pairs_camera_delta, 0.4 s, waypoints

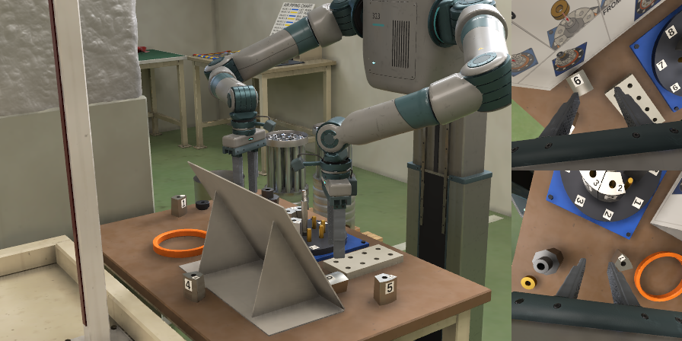R -26 56 2027, 4 96 28, -66 24 -72, 45. L 183 171 1653, 4 96 28, -5 -28 96, 72. Base. Camera 725, -3 -96 -28

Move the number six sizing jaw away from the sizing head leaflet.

R: position x=-56 y=-6 z=+34 rotation rx=+0.7 ry=+19.2 rz=+6.0 grip=+9 | L: position x=-13 y=+36 z=-28 rotation rx=-0.6 ry=-17.4 rz=-5.0 | base forward=+0 left=+0 turn_left=+0.0
